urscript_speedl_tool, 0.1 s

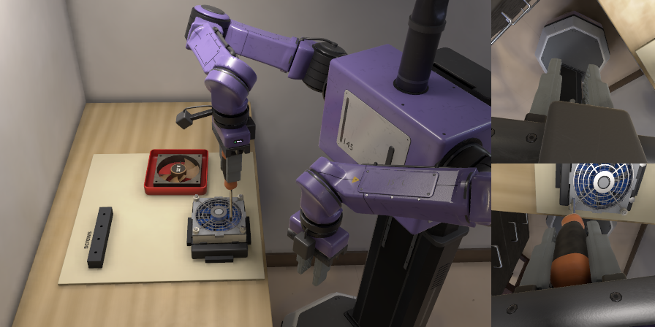R -16 699 821, 0 100 -1, -32 1 95, 30. L 137 765 617, 0 100 0, -68 0 73, 26. Camera 948, 1 64 77, 100 -2 0

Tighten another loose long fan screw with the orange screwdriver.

speedl(in_tool([-0.030, -0.034, 0.004, 0.00, -0.05, -2.21]), a=5) # right
rq_move(200) # right
speedl(in_tool([0.000, 0.000, 0.000, 0.00, 0.00, 0.00]), a=5) # left
rq_move(184) # left
